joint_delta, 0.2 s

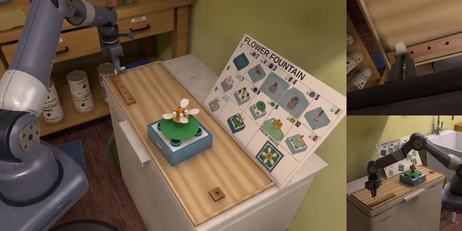R joints -21 63 52 -3 63 51, 635 208 78, 5 -4 -100, -47 -88 1, 8. Torso joints 508. Base. Camera -121 -560 746, 63 40 -67, 54 -84 0

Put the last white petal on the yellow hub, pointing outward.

R539419613500455338498 B500500500
